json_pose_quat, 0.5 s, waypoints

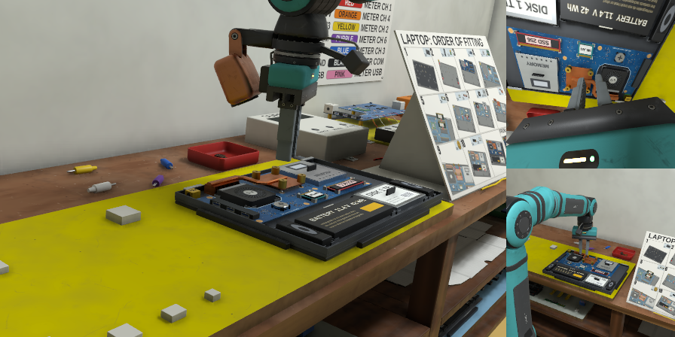R 579 -101 893, -1 0 -100, -12 99 0, 19. Camera 317 675 1086, 36 -90 -27, -91 -39 10
{"arm": {"position": [0.579, -0.101, 0.893], "rotation": [0.003, 0.061, -0.998, 0.000], "gripper": 0.019}}

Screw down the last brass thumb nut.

{"arm": {"position": [0.579, -0.101, 0.963], "rotation": [0.006, 0.062, -0.998, 0.000], "gripper": 0.060}}
